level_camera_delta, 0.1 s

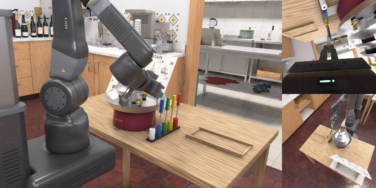R 70 257 878, 49 51 71, -73 -21 65, 11. Base. Camera 1219, 1 29 96, 100 -3 0

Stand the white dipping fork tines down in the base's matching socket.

R500511500501500499489 B500500500
